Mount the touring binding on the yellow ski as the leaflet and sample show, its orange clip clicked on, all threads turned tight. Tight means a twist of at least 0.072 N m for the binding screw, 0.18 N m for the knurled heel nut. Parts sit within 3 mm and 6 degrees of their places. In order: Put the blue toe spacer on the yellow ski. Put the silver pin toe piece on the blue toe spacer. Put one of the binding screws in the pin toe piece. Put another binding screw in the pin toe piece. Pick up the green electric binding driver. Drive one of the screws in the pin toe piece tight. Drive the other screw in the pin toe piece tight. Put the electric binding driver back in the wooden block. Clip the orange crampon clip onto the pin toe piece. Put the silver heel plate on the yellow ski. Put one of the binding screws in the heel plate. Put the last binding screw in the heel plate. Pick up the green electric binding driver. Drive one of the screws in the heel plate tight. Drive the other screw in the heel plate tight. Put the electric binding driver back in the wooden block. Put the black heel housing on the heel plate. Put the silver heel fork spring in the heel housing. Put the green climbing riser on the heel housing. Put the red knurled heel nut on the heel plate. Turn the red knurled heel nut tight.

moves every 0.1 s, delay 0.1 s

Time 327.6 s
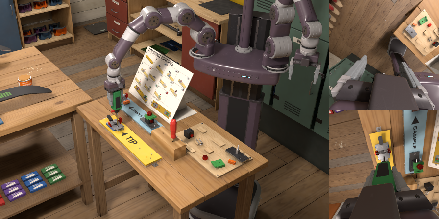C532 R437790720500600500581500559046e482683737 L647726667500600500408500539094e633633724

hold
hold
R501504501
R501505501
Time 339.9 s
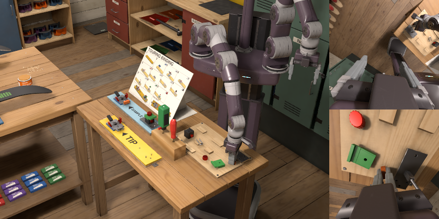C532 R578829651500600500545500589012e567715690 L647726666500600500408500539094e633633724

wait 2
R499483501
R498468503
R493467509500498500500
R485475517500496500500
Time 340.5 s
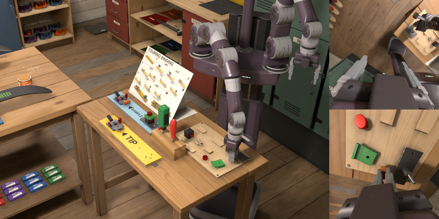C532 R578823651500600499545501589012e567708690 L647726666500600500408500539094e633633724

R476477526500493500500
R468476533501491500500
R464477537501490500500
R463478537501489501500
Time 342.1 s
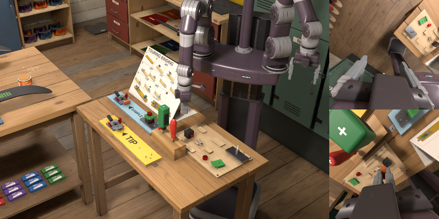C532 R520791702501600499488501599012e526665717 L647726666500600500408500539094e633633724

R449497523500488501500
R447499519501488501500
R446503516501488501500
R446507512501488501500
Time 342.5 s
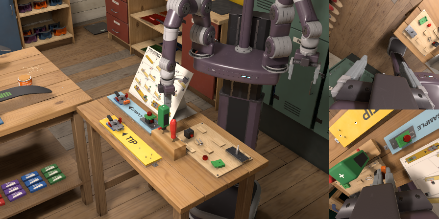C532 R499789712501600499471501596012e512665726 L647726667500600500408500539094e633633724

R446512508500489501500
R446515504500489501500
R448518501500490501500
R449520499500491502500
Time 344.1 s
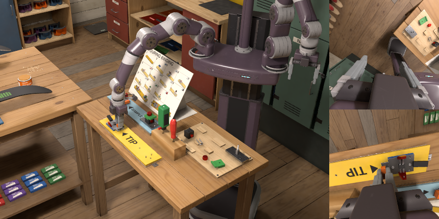C532 R441820714500600500441500581012e479706731 L646726667500600500408500539094e633633724

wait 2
R502499501
hold
R502499500
hold
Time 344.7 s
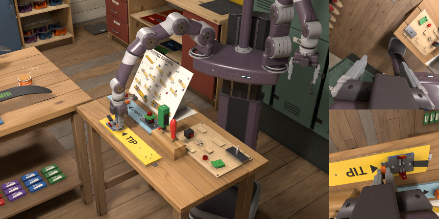C532 R441820714500600500441500581012e479706731 L646726667500600500408500539094e633633724

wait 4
R501500502
R500502503
R500504503
R500504503
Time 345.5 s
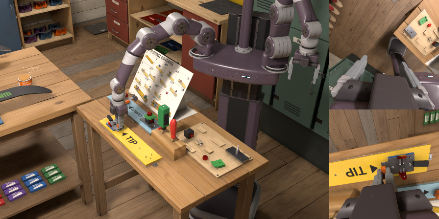C532 R441820714500600500441500581012e478706731 L646726667500600500408500539094e633633724

R500503502
R501503501
R501503500
R501503500
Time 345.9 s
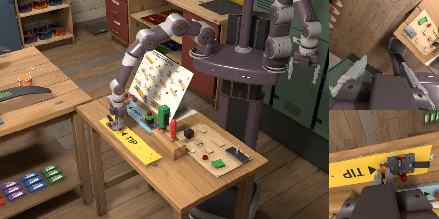C532 R441822715500600500441500581012e478708731 L646726667500600500408500539094e633633724

R501503500
R501504501
R501504501
R501503501
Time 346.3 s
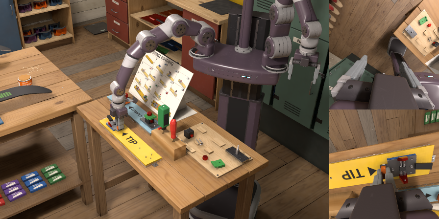C532 R441824715500600500441500581012e478710731 L646726667500600500408500539094e633633724

hold
hold
hold
R501502501
R501505501
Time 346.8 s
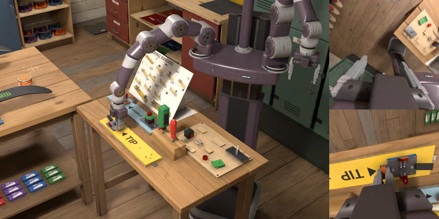C532 R441825715500600500441500581012e478711731 L646726667500600500408500539094e633633724

R501507501
R501510501
R501511501
R501513501
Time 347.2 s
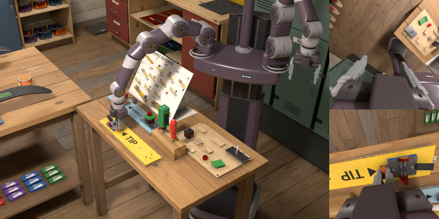C532 R441825715499600500441500581012e478711731 L647726667500600500408500539094e633632724

R501514501
hold
R501515501
hold
hold
R501516501
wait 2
R501508501
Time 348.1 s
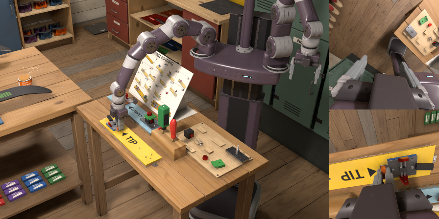C532 R441825715499600500441500581012e478712731 L648726667499600500408500539094e633633723

R501502501
R501499501
R501497501
hold
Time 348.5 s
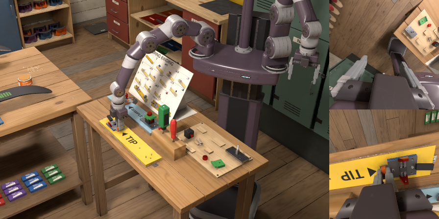C532 R441825715500600500441500581012e478710731 L646726666500600500408500539094e633633724

hold
hold
hold
R501498501500500500512
R501499501
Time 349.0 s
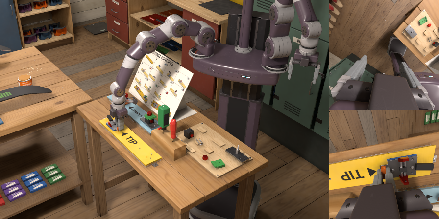C532 R441825715500600500441500581012e478710731 L646726666500600500408500539094e633633724

hold
hold
hold
hold
hold
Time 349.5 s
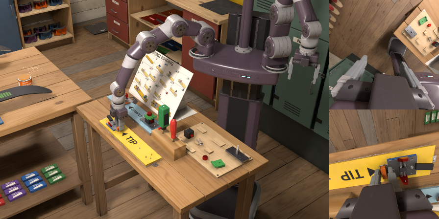C532 R441825715500600500441500581024e478711731 L646726667500600500408500539094e633633724

R501487501
R503475501
R511471501500497500500
R522473502500493499500
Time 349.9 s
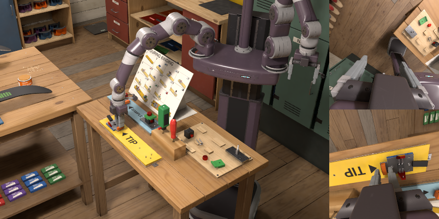C532 R441819715499600500441500581024e478706731 L646726667500600500408500539094e633633724

R533471502500489499500
R541468502500487500500
R545467502500486500500
R547467502500485499500
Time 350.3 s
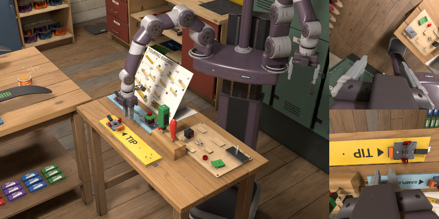C532 R455807715499600499429500570024e485690731 L646726667500600500408500539094e633633724

R548469502501485499500
R549471501501485499540
R550474500500485499540
R551477498500484499536
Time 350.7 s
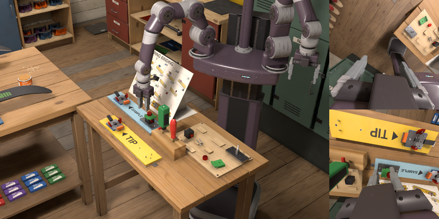C532 R475794715499600500416499554048e497674730 L646726667500600500408500539094e633633724

R553483496500484499500
R554489493500484499500
R554495489501484499500
R554499486501484499500
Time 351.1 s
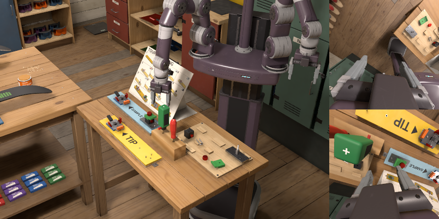C532 R496788713499600500406499533068e510664728 L647726667500600500408500539094e633633724

R553502482500485499500
R552504479500485499500
R551504477500485499500
R550504476499485498500
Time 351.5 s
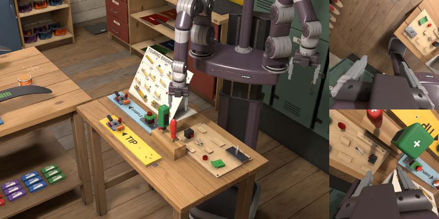C532 R518789705499600501401499512068e524663721 L647726667500600500408500539094e633633724

R550503474499485498500
R549502473500485499500
R549501472500485499500
R549502471499485499500
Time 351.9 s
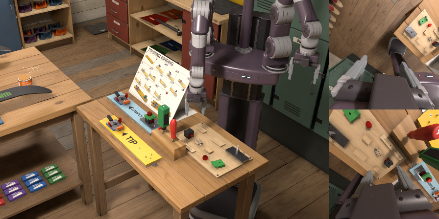C532 R538790694499600501400499490068e539665713 L647726666500600500408500539094e633633724

R548502471499485499500
R548502471500485499500
R548504471500485499500
R548507471499485499500
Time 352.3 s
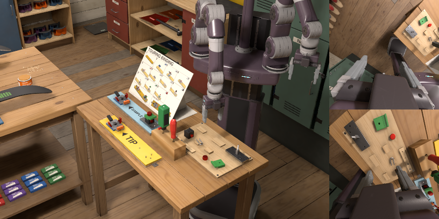C532 R558791682499600501405499469068e553668708 L647726666500600500408500539094e633633724

R546510471499485498500
R545515472500486498500
R541522474500487499500
R537529477499488499500
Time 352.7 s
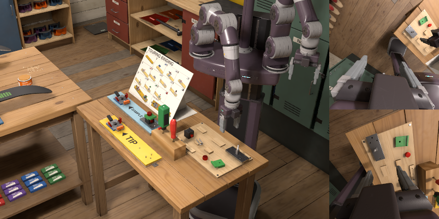C532 R577796670499600501413500451068e565676702 L647726666500600500408500539094e633633724

R526533484499491499500
R515533491499495499500
R506523497
R502511499
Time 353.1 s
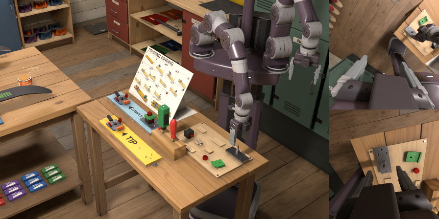C532 R586809663499600501419500441068e573691697 L647726666500600500408500539094e633633724

R500504500
hold
hold
hold
hold
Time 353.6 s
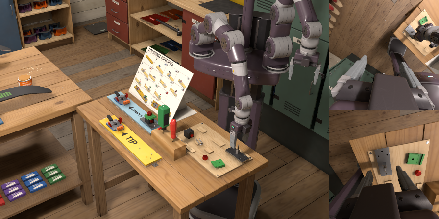C532 R586811663500600500419500441068e573694696 L647726666500600500408500539094e633633724

hold
R498499501
hold
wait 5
R500510502
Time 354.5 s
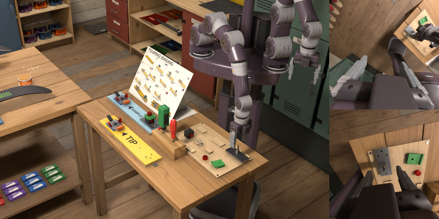C532 R586811663500600500419500441068e573694696 L647726666500600500408500539094e633633724

R500521501
R500528501
R500529500
R500527501
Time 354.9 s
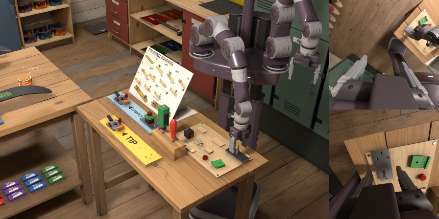C532 R586820663500600500419500441068e573700695 L647726666500600500408500539094e633633724

R500521501
R500512501
R499505501
hold
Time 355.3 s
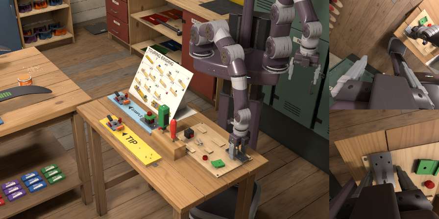C532 R586828663500600500419500441068e574709694 L647726666500600500408500539094e633633724

hold
R500499501500499500460
R500499501500499500460
R500499501500500500460
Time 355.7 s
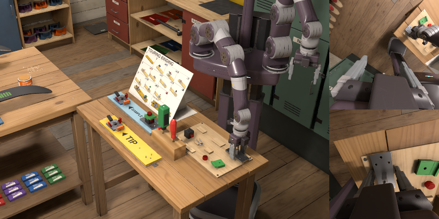C532 R586828663500600500419500441049e574709694 L647726666500600500408500539094e633633724

R499499501500500500490
R499499501500500500490
R499499501500500500490
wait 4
R500482501
R498468501
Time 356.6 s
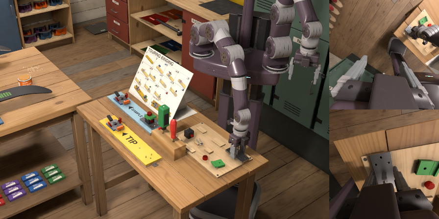C532 R586828663500600500419500441049e574709694 L647726666500600500408500539094e633633724

R489469497
R477478493
R464482487
R455483483
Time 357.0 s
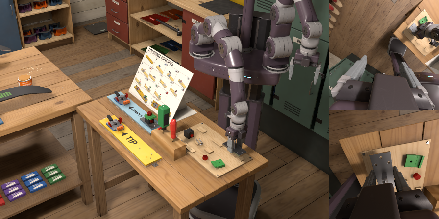C532 R580817661500600500419500441049e570699694 L647726667500600500408500539094e633633724

R450484482
R449484483
R449484483
R448485484
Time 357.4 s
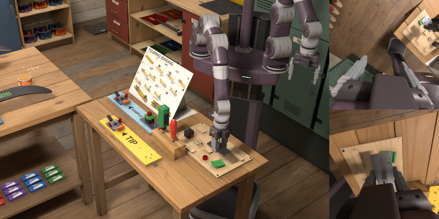C532 R559810653501600501419501441049e557695691 L647726666500600500408500539094e633633724

R447487485
R447489486
R446490487499501501500
R445491489
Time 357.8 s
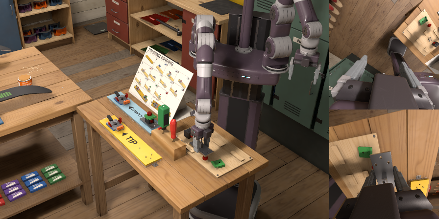C532 R538805647501600501419501441049e542693690 L647726666500600500408500539094e633633724

R445493491
R444497495
R444501499
R444505504
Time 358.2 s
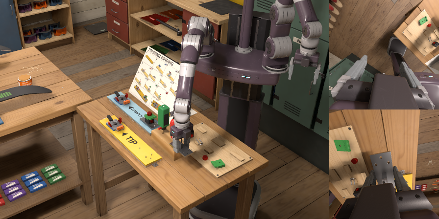C532 R514804643500600500419500441049e529695690 L647726666500600500408500539094e633633724

R446509511
R448513515
R451517520
R454520524
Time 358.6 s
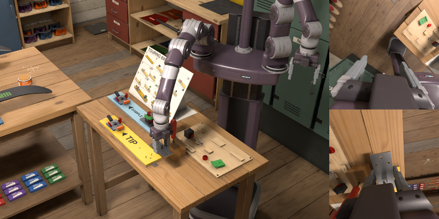C532 R492808648501600500419500441049e515701693 L646726666500600500408500539094e633633724

R457523527
R460524527
R467523526
R474521522
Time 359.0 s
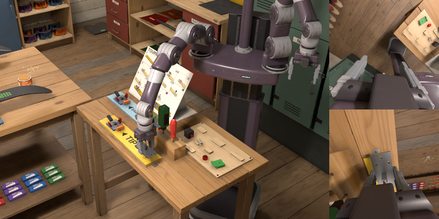C532 R475818659500600500419500441049e504709698 L646726666500600500408500539094e633633724

R485514514
R493507507
hold
hold
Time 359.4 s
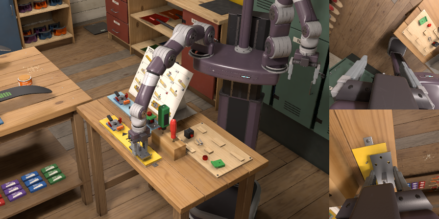C532 R469824664500600500419500441049e499715701 L646726667500600500408500539094e633633724

hold
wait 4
R502498500
hold
hold
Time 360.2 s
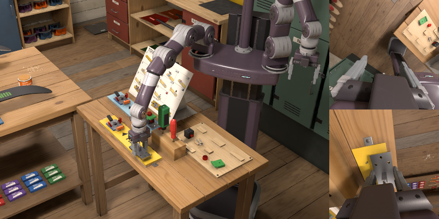C532 R469824664500600500419500441049e499715701 L646726666500600500408500539094e633633724

hold
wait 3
R502499502
R503499503
R505499504
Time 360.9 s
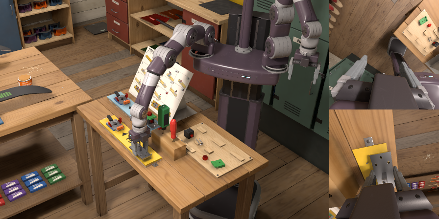C532 R469824664500600500419500441049e499715701 L646726666500600500408500539094e633633724

R506499505
R506499505
R505499504
R506499504
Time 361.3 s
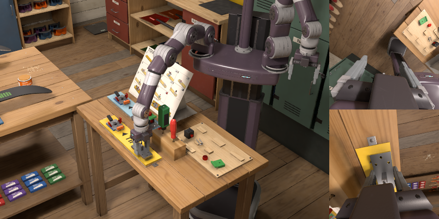C532 R471824665500600500419499441049e500713701 L646726666500600500408500539094e633633724

R506499504
R505499504
R505499504
R505499505500499499500
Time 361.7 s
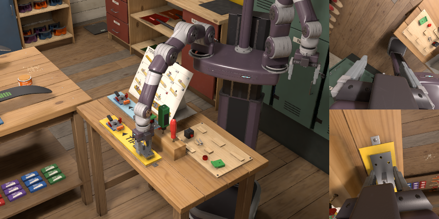C532 R473824667500600500419500441049e500712701 L646726666500600500408500539094e633633724

R505499504
R504501503
R502503502
R500504501
